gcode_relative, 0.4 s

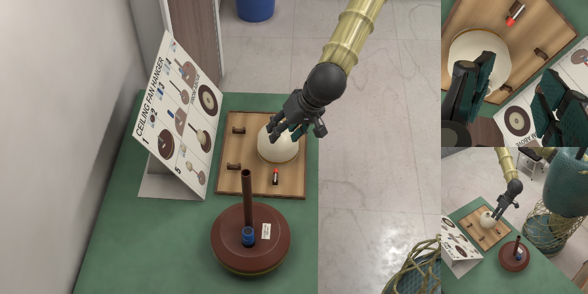R 623 160 178, 44 5 -90, 58 75 32, 52. Camera 176 955 1181, 42 -50 -76, -82 -57 -8

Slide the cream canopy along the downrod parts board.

G91 G1 X35.8 Y-43.0 Z-6.8 A-0.9 B18.5 C-15.9 S52.1
